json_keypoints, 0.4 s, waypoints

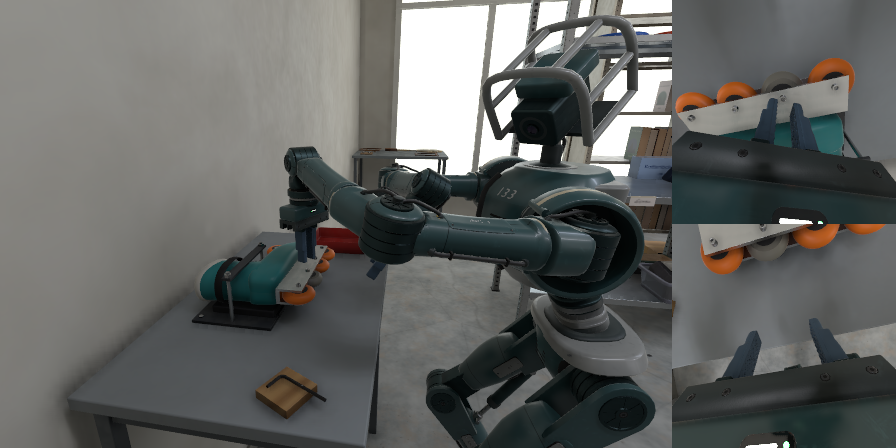R 382 100 110, 51 -2 -86, -1 -100 1, 63. L 535 100 125, -2 1 -100, 44 90 0, 18. Base. Camera 330 831 438, 18 -94 -30, -98 -18 -1
{"right": {"points": [320.2, 101.9, 212.9, 382.1, 141.3, 109.3, 381.0, 58.4, 110.3]}, "left": {"points": [537.2, 98.9, 244.9, 543.8, 117.2, 125.0, 527.0, 83.1, 124.9]}, "base": [0.0, 0.0, 0.000]}

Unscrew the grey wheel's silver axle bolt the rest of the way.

{"right": {"points": [320.3, 101.9, 212.9, 382.2, 141.3, 109.3, 381.0, 58.5, 110.3]}, "left": {"points": [534.8, 99.2, 216.7, 543.8, 115.7, 96.7, 526.7, 81.8, 96.8]}, "base": [0.0, -0.1, 0.000]}
